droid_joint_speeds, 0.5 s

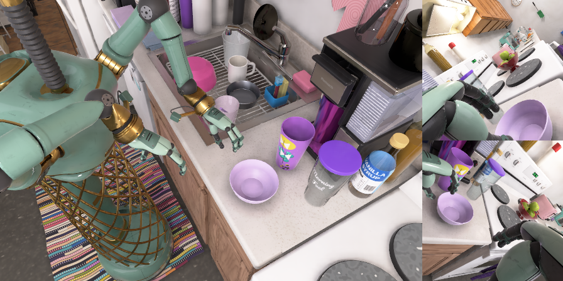R joints 150 31 69 127 101 72 -90, 338 -71 1143, 0 0 -100, 100 0 0, 81, tips 13 -10 103, 18 89 104, 3 90 105. L joints 145 7 9 127 -19 42 4, 457 89 1051, 37 -26 -89, -87 24 -43, 36, tips 13 -15 104, 18 -63 106, 3 -63 105. Torso joints 745. Camera 555 -393 1704, -18 59 -79, 96 29 0

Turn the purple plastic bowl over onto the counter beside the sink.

done
